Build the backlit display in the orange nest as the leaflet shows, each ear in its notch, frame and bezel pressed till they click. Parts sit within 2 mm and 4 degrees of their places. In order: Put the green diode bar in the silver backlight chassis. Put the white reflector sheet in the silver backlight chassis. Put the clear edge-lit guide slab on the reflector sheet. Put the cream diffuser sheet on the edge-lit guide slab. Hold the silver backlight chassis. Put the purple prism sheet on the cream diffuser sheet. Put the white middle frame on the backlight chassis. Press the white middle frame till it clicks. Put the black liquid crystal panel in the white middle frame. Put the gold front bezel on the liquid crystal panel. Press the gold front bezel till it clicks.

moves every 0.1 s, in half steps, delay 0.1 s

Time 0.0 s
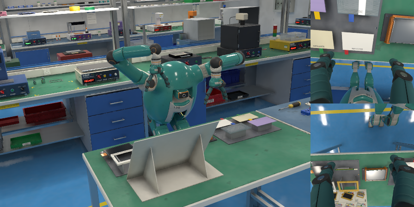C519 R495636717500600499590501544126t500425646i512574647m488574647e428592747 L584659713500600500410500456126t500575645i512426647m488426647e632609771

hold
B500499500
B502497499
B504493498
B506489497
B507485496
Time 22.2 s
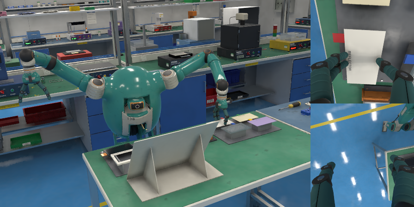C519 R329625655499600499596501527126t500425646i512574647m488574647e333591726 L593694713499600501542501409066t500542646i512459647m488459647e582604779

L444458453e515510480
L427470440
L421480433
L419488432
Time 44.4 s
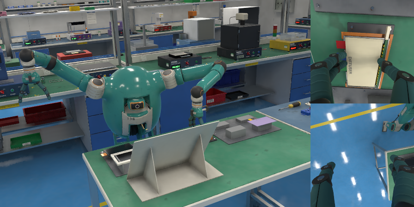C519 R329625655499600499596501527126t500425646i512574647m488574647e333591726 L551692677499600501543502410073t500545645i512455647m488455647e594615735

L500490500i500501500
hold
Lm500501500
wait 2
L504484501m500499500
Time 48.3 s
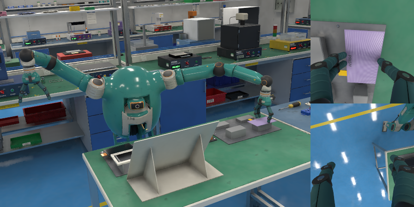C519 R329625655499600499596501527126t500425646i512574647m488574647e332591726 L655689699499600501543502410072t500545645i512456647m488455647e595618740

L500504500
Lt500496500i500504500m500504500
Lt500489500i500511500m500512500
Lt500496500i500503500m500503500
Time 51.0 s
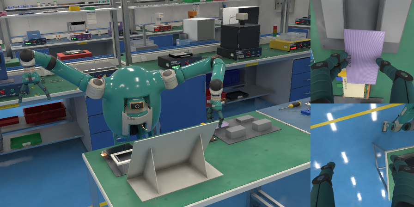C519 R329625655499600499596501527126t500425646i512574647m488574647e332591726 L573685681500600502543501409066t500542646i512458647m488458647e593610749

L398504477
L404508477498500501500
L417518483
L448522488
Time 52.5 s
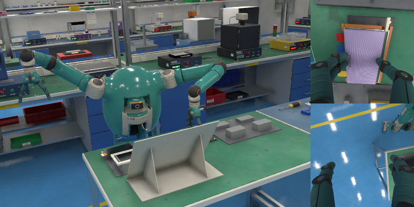C519 R329625655499600499596501527126t500425646i512574647m488574647e332591726 L547691675500600501543501410066t500542646i512458647m488458647e593615730

L500510500
L501508502
hold
L501502502
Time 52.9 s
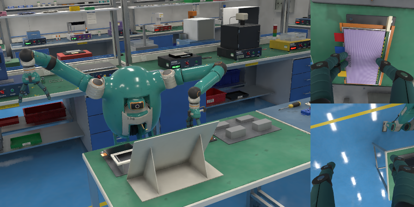C519 R329625655499600499596501527126t500425646i512574647m488574647e332591726 L547693675500600501543501410066t500542646i512458647m488458647e593615730

L499500503
L499500503
L501500502
Lt500496500i500503500m500503500
Lt500500499i500500499m500500499
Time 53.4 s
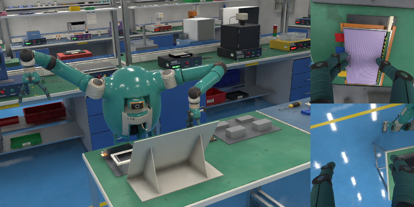C519 R329625655499600499596501527126t500425646i512574647m488574647e332591726 L547693675500600501543501410066t500542646i512458647m488458647e593615730

L500500500t500503500i500498500m500498500
Lt500504500
hold
Lt500502500
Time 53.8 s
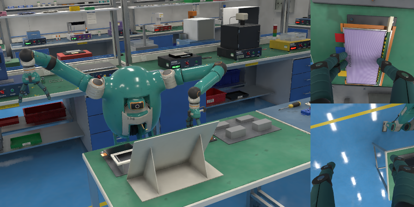C519 R329625655499600499596501527126t500425646i512574647m488574647e332591726 L547693675500600501543501410071t500545646i512457647m488457647e593615730

L500498500
L500494500
L500488500
L500486500
L500490500
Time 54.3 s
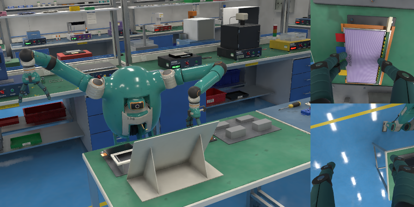C519 R329625655499600499596501527126t500425646i512574647m488574647e332591726 L547692675500600501543501410072t500545646i512457647m488457647e593615731

hold
hold
hold
hold
L497484497t500508500i500491500m500491500
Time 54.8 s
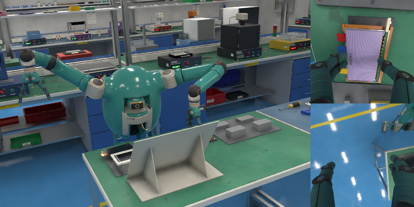C519 R329625655499600499596501527126t500425646i512574647m488574647e332591726 L547690675500600501543501410072t500545646i512457647m488457647e593615731

L489468491t500517500i500482500m500483500e494488489
L463460472t500523500i500476500m500476500e488486458
L440462452t500516500i500481499m500481499
L423472439t500512499
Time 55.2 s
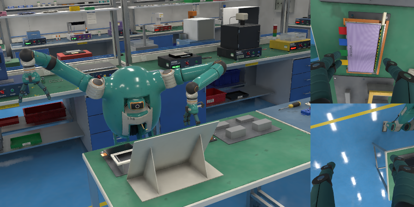C519 R329625655499600499596501527126t500425646i512574647m488574647e333591726 L542684671500600501543501410109t500564646i512437648m488438647e592613727

L415482435
L410488433t500503500
L410492433m500499500e441500397
L410498433t500499500
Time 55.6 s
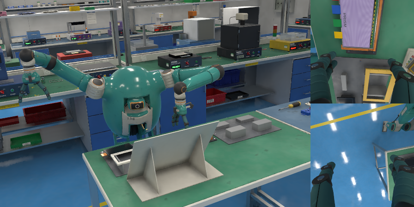C519 R329625655499600499596501527126t500425646i512574647m488574647e333591726 L524680657500600502543501409123t500571645i512431646m488431646e584614705

L410500433t500499500
L412500432
L412500432
L412500432
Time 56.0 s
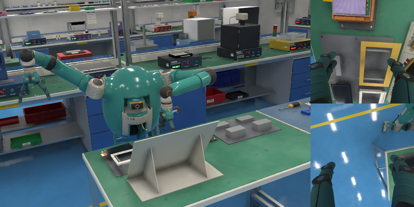C519 R329625655499600499596501527126t500425646i512574647m488574647e333591726 L505680642500600502543502410123t500570646i512431646m488430646e569615685

L412500432
L412500432
L413502434
L413500434
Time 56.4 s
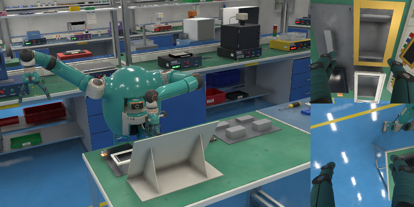C519 R329625655499600499596501527126t500425646i512574647m488574647e333591726 L486680628500600502543502410123t500570646i512431646m488430646e549617671

L412500432
L415502435
L424504441
L443508456
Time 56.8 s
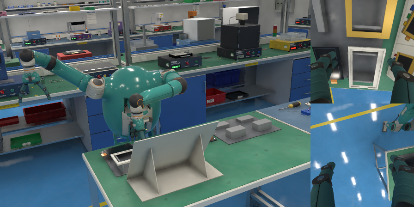C519 R329625655499600499596501527126t500425646i512574647m488574647e333591726 L467680614500600502543502410123t500570646i512431646m488430646e525620664

L465512471
L485508486
L496504495
hold
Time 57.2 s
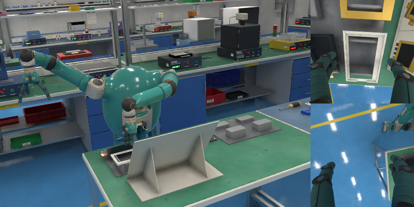C519 R329625655499600499596501527126t500425646i512574647m488574647e333591726 L461681608500600501543501410123t500570646i512431646m488430646e511622663

hold
hold
L503508497
L507518496
L506530498
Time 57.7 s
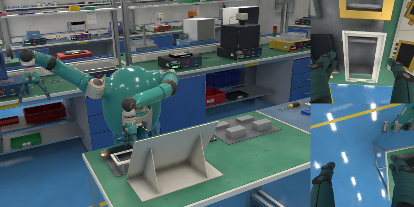C519 R329625655499600499596501527126t500425646i512574647m488574647e333591726 L461683608500600501543501410123t500570646i512431646m488430646e511623663

L502534499
L500528500
L500516500
L500508500
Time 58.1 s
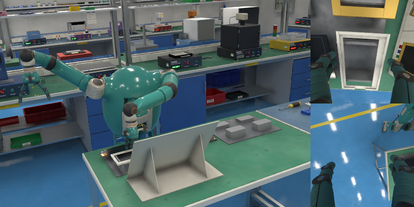C519 R329625655499600499596501527126t500425646i512574647m488574647e333591726 L462688608500600501543501410123t500570646i512431646m488430646e512626663

hold
hold
Lt500496500i500505500m500505500
Lt500489500i500511500m500512500
Lt500497501i500503501m500503501
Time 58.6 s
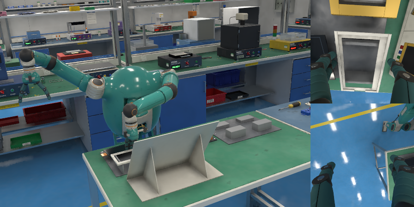C519 R329625655499600499596501527126t500425646i512574647m488574647e333591726 L462689608500600501543501410118t500568646i512433647m488433647e512627663

Lt500494501i500504501m500504501
Lt500492502i500505502m500505502
hold
Lt500492501i500507501m500507501
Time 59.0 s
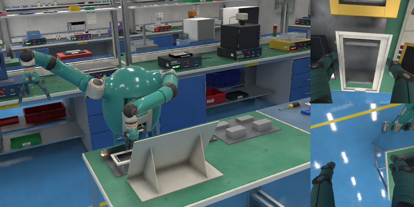C519 R329625655499600499596501527126t500425646i512574647m488574647e333591726 L462689608500600501543501410110t500564646i512437647m488437647e512627663

hold
Li500507501
L500498500
L500490500
L503480501
L516472511
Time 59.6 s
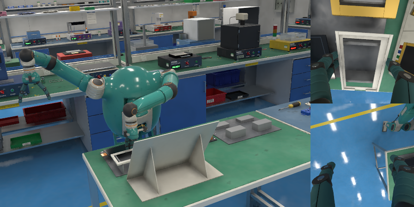C519 R329625655499600499596501527126t500425646i512574647m488574647e333591726 L462688608500600501543501409109t500564646i512438647m488438647e512626663

L536470526
L561478543
L580488558e616474519
L589496565
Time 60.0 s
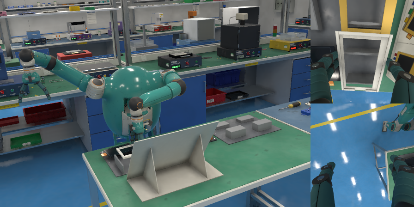C519 R329625655500600499596501527126t500425646i512574647m488574647e333591726 L471683615500600500542500409109t500564646i512438647m488438647e524622663

L590498567
L590502567
L590502567
L590500567
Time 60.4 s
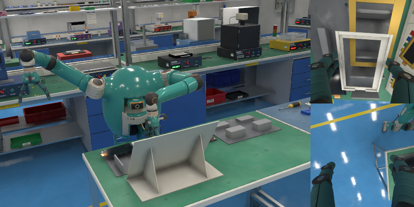C519 R329625655500600499596501527126t500425646i512574647m488574647e332591726 L490683629500600500543500409109t500564646i512438647m488438647e548618671

L590500567
L589500565
L589500565
L589500565e576488582
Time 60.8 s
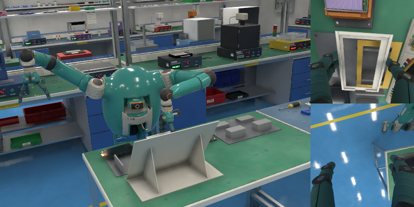C519 R329625655500600499596501527126t500425646i512574647m488574647e333591726 L512683645500600500543500410109t500564646i512438647m488438647e572617688

L590500567e569488589
L590500567e563488595
L589502565
L589506565
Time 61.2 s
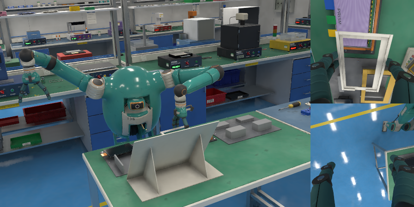C519 R329625655500600499596501527126t500425646i512574647m488574647e333591726 L531683660499600500543501409109t500564646i512438647m488438647e586614709

L586510564
L581518560
L570528553
L545532534
